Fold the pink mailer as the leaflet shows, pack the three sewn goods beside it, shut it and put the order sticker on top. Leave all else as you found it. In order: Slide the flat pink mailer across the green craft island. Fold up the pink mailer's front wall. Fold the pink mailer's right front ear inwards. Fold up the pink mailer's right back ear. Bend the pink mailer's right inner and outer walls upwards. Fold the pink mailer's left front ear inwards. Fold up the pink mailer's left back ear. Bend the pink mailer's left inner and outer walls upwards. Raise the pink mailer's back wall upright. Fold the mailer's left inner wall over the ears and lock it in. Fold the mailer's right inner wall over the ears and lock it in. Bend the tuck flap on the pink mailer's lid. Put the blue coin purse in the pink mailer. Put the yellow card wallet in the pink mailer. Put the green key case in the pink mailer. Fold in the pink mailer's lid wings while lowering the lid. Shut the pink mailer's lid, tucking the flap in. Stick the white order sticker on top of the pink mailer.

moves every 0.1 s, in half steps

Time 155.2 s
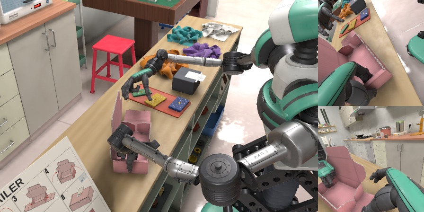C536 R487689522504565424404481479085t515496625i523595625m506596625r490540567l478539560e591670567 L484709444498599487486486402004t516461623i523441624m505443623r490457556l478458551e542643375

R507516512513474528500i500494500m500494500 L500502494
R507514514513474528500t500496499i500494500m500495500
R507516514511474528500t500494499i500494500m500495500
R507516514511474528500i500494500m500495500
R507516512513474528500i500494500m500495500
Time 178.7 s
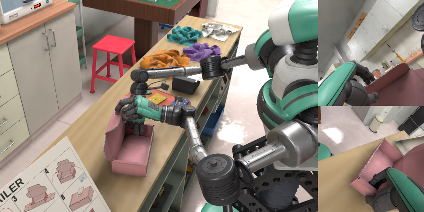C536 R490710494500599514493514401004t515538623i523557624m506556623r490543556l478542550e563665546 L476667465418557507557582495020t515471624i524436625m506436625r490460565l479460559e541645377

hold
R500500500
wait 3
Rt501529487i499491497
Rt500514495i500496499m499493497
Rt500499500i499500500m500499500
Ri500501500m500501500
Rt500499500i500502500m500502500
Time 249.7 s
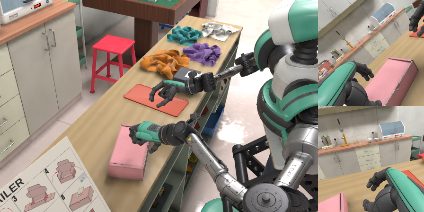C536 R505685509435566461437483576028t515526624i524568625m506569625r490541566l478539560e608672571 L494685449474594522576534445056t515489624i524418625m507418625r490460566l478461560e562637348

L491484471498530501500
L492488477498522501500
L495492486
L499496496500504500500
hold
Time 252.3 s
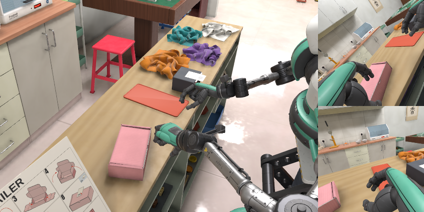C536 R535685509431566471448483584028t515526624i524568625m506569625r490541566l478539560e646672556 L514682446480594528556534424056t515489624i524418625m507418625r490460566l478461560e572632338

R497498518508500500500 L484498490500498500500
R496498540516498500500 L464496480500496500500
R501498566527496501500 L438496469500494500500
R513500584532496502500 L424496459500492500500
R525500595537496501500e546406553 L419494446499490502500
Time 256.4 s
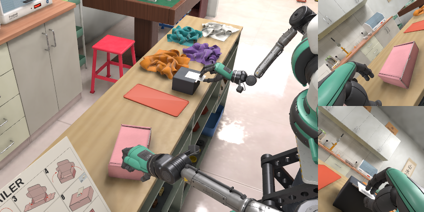C536 R563697580428562531443421524012t516532624i524560625m506558625r490541566l478539560e658618572 L490680417476594525565535432056t515489624i524418625m507418625r490460566l478461560e578629333

Rt499503500i500495500m500495500
Rt500503500i500495500m500495500
Rt500504500i500495500m500495500
Ri500495500m500496500
Rt500501500i500499500m500498499
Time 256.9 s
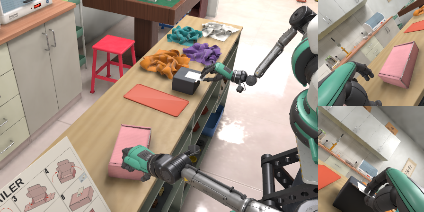C536 R563696580428562531443421524003t515535625i524553626m506553627r490541566l478539560e658618572 L490680417476594525565535432056t515489624i524418625m506418625r490460566l478461560e578629333

Rt501507498i499498498m500496497r500500499l501501499
Rt501512496i498496498m500493496r500500497l501500497
R502496499t502514495i499495498m499492496l501500497
R505488497t501512496i499494498m499491496r500500497l501500497
R510480494i499493497m499491495r500500497l501501497
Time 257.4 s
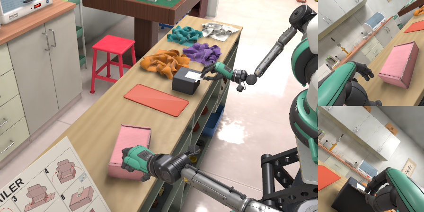C536 R563695581428562531443421524000t515540623i523552625m506552625r490540563l479539556e657616572 L490681417476594525565534432056t515489624i524418625m507418625r490460566l478461560e578629333

R515466491t501509497
R517456492m500494497r500500497l500500498
R509452496i499495498l500500498e485442488
R501452498r500501497l500500498e487444486
R496454499e490448485
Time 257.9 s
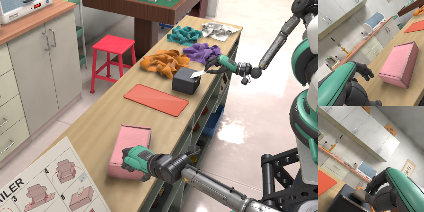C536 R566684579428562531443421525000t515540623i524551624m507551625r490541558l479540553e654603569 L490680417476594525565535432056t515489624i524418625m507418625r490460566l478461560e578629333

R498462501r500501498l500501498
hold
R500494500 L502498501
Rr500501499l500501499
hold
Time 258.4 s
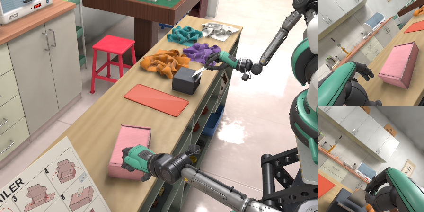C536 R565680579428562531443421525000t515540623i524551624m507551625r490542557l478541551e654598568 L490680417476594525565535432056t515489624i524418625m507418625r490460566l478461560e578629333

R486492484500498500500
R460480454501496502500
R442474429501494502500
R438480415501492502500e500544515
R440488412499492502500
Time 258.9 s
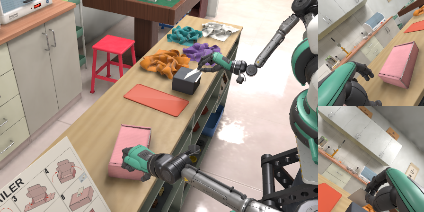C536 R554676565426560529444420521000t515540623i524551624m507551625r490542556l478542551e654603569 L490680417476594525565535432056t515489624i524418625m507418625r490460566l478461560e578629333

R443496409499492502500
R445498409501494502500
R449500410501494504500
R449500412501494504500
R447498412501492504500
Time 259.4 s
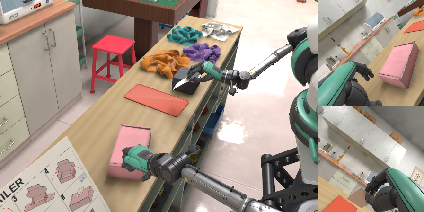C536 R540676542423559525444419518000t515540623i524551624m507551625r490542556l478542551e660640570 L491680417476594525565535432056t515489624i524418625m507418625r490460566l478461560e578629333

R444498407499492502500t500510496m499494497r499501499
R444500407499492502500e452622448
R444502405501492502500e440600447
R444502407501492504500e434584443
R444500405499492504500e431572440
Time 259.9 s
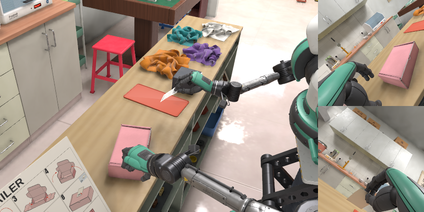C536 R525676518420557521445418514000t515540623i524551624m507551624r490543556l478542550e649671556 L490680417476594525565535432056t515489624i524418625m507418625r490460566l478461560e579629332

R444502405499492502500
R444502405499492502500
R444502407499492502500
R446502407501492502500e432530437
R446500407501492502500e431522439
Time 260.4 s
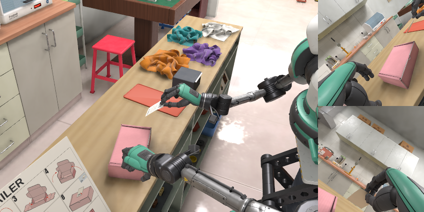C536 R511676493418555516446417510000t515540623i524551624m507551624r490543556l478542550e631684540 L490680417476594525565535432056t515489624i524418625m507418625r490460566l478461560e579629332

R445502409499492502500e434516435
R443506411499492502500e437512432
R438514415499492502500e439504434
R431528424499492502500e441498435
R435534440499494502500e451494444
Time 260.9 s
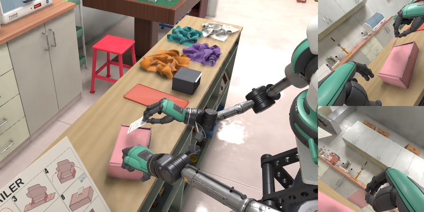C536 R495680472416554511447416507000t515540623i524551624m507551624r490543556l478542550e614686522 L490680417476594525565535432056t515489624i524418625m507418625r490460566l478461560e578629333

R449532458499496502500
R467522475499496502500
R486512490
hold
hold
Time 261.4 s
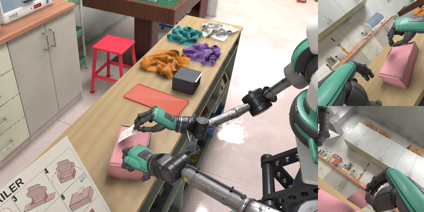C536 R489684467416553509447415506000t515540623i524551624m507551624r490543556l478542550e609685516 L490680417476594525565535432056t515489624i524418625m506418625r490460566l478461560e578629333

hold
hold
R504514501
R510528501
R512538501
R512536501
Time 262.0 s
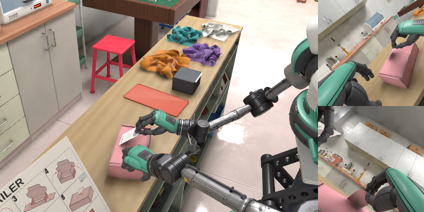C536 R490688467416553509447415506000t515540623i524551624m507551624r490543556l478542550e611686516 L490680417476594525565535432056t515489624i524418625m507418625r490460566l478461560e578629333

R510536501501500498500
R508534500501500496500
R508528500499500496500
R506522500499500496500t500508497i499497499m499495498
Rt500503499i500499499m500498499
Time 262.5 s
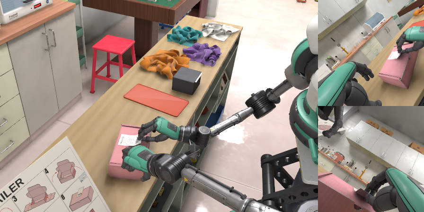C536 R493696467417555509445417506000t515540623i524551625m507551625r490543556l478542550e613688515 L490680417476594525565535432056t515489624i524418625m507418625r490460566l478461560e578629333

Rt500499500i500501500m500501500
R500500500t500499500i500501500
Rt500498500i500502500m500502500
Rt500497500i500503500m500503500
Rt500496500i500504500m500504500
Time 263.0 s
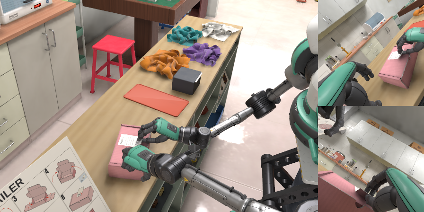C536 R493697467417555509445417506001t515537623i524553624m507553625r490543556l478542550e613688515 L490680417476594525565535432056t515489624i524418625m507418625r490460566l478461560e579629332

Rt500496500
hold
hold
R500498500501500498500t500496500i500504500m500505500r500499502l500499501
R496496501498500485500t500494501i500505501m500506501r500498504l500499503
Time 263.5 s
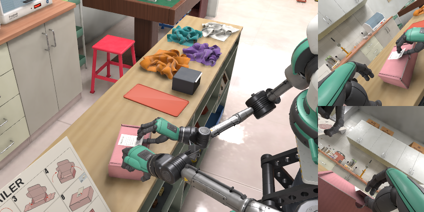C536 R493697467418556509444417506009t515534623i524557624m507557625r490543556l478541551e613688515 L490680417476594525565535432056t515489624i524418625m506418625r490460566l478461560e579629332

R491492502497500472500t500492502i500506501m500506501l501498506e484492504
R489490501497500466500t500490501i500505500m500505500r500499506l500500504e476486504
R489492501497500464500t500490501i500504500m500504500l500500502
R490494499495500464500t499489500i500504500m500504500r500500504l500500502
R492496500495498464500t499490500i500504500m500504500
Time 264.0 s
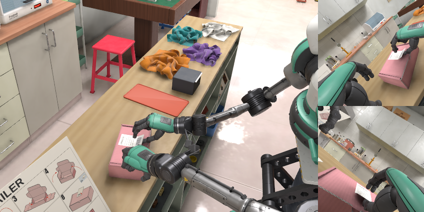C536 R491696467434574507426433508024t516526624i524564625m507565625r490541563l478540556e607684515 L490680417476594525565535432056t515489624i524418625m506418625r490460566l478461560e579629332

R492496500495498464500t499489500i500504500m500504500r500500502
R490496499497500464500t499489500i500505500m500505500r500500502l501500502
R490498499497500466500
R492500500496500468500t500491500i500505500m500505500
R494502500496500468500t500494501l500499501
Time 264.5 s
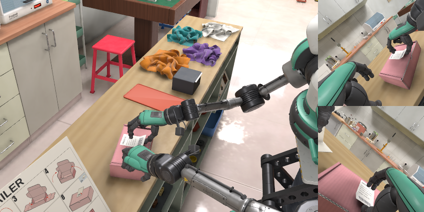C536 R489696467462592504408462510043t514514624i524572625m507572625r490541566l479540559e598678513 L490680417476594525565535432056t515489624i524418625m507418625r490460566l478461560e579629332

R494502500496500468500t501493501i500505500m500504500
R492502500497498470500
R492504500497498470500i500503500m500503500
R492504500496500470500t501500500l501500500e465460485
R494506500496500468500t500501500i500500501m499499500e462452488
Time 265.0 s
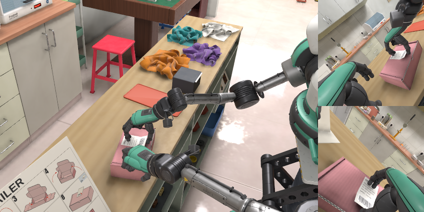C536 R488697468489599501401489510055t515507625i524577625m507577625r490541566l478539560e590670508 L490680417476594525565535432056t515489624i524418625m507418625r490460566l478461560e579629332

R494506498496500468500t500508500i500497500m499496499r500500499l501500499e460446487
R494508498497500470500t500511500i500496500m500495499r500500498l500500498e464448488
R498506499t500509500i500498500m500499500e480468499
R506508500499500496500t500501500i500503500m500505501r500499500l500500501e497492510
R510510501499500502500t500494500i500508500m500510501r500500501
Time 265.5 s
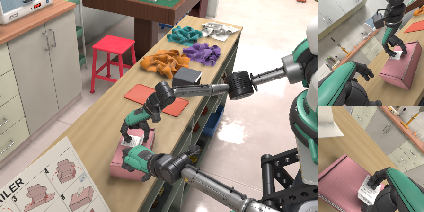C536 R488697467507600499401507511045t515516625i523577625m506575625r490540565l478539558e583660507 L490680417476594525565535432056t515489624i524418625m507418625r490460566l478461560e578629333

R510510501501500504500t500498500i500503500m500505500
R508510500t500495500i500507500m500509500r500500501
R508510500501500502500t500495500i500508500m500511500
Ri500508500m500511500
Ri501508500m500509500
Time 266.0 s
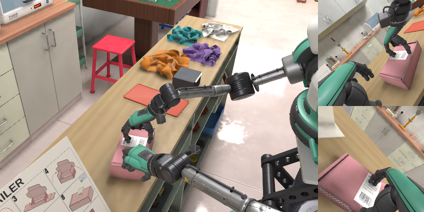C536 R490698467503600500401503510061t515509625i523584625m506585625r490540566l479539560e585663509 L491680417476594525565535432056t515489624i524418625m507418625r490460566l478461560e578629333

hold
Rt500499500m501504501
Ri500502500m501502501
R499506502t500503500i500497500m500499501
R498502501500500500500t500504500i500495500m500495501
R495494503i500494500
R489488503501502504500t500504499i500494500m500495500
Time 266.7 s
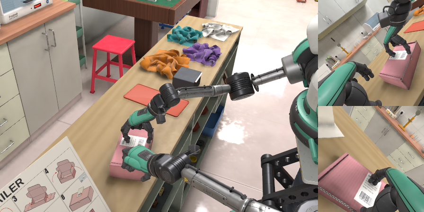C536 R489697467503600500401503510060t515511625i524584625m506586625r490540566l479539560e585663509 L490680417476594525565535432056t515489624i524418625m507418625r490460566l478461560e578629333

R482488504501504511500t500503500m500495500
R481502503501504513500i500498500m500498500
R482518504500504508500t500507500i500496500m500496500r500501498l500500498
R489522503500502506500t500501500i500499500m500499500r500501500l501500500
R496518501t500499500m500499500r500500501
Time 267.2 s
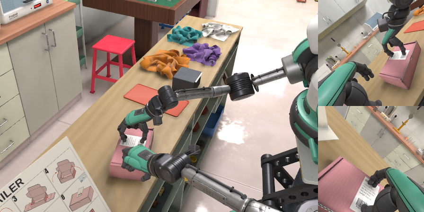C536 R485698468495600500401495513049t515516624i524579625m506580625r490541565l479539559e585663508 L490680417476594525565535432056t515489624i524418625m507418625r490460566l478461560e578629333

R499516502t500497500i500502500r500500501l500500501
hold
hold
Rt501497500
hold
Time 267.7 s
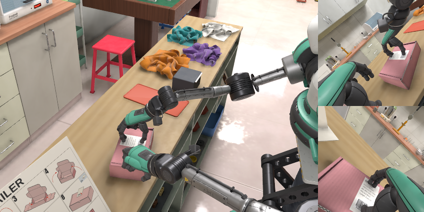C536 R485698468495600500401495513051t515514624i524580625m506580625r490541566l478539560e585662508 L491680417476594525565535432056t515489624i524418625m507418625r490460566l478461560e578629333

hold
R506494502t501494501i500503500m500505501
R512472503501500502500t501487501i500509500m500512501
R527448507501500504500m500511500
R546434512500500506500t500495500m500505500
R569434522500500506500t500501500e525518556
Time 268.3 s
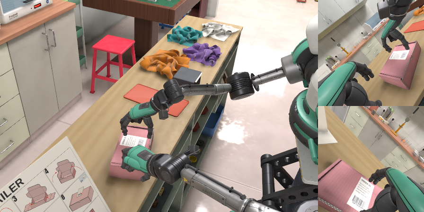C536 R488692469493600501401493513072t515503625i524589625m506591625r490541566l478539560e587664513 L490680417476594525565535432056t515489624i524418625m507418625r490460566l478461560e578629333

R584438526502500507500m500498500e533520564
R592444528503500505500
R590444528501500504500
R576454524501500504500
R557466519
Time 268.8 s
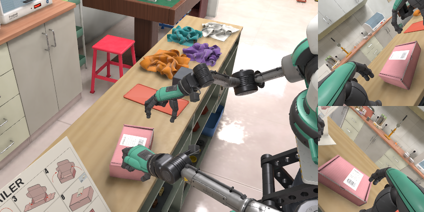C536 R510676476486599502402486513070t515504625i524589625m506589625r490541566l478539560e595669527 L490680417476594525565535432056t515489624i524418625m506418625r490460566l478461560e579629332

R530482510
hold
hold
hold
hold
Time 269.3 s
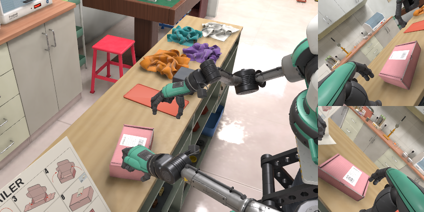C536 R514674477486599502402486513070t515504625i524589625m506589625r490541566l478539560e596669529 L490680417476594525565535432056t515489624i524418625m507418625r490460566l478461560e579629332

hold
hold
hold
hold
hold
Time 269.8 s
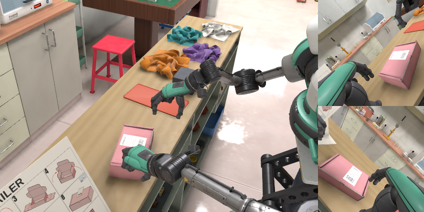C536 R514674477486599502402486513070t515504625i524589625m506589625r490541566l478539560e596669529 L490680417476594525565535432056t515489624i524418625m507418625r490460566l478461560e579629332

hold
hold
hold
hold
hold
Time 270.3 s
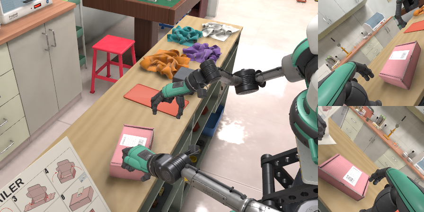C536 R514674477486599502402486513070t515504625i524589625m506589625r490541566l478539560e596669529 L490680417476594525565535432056t515489624i524418625m506418625r490460566l478461560e579629332

done
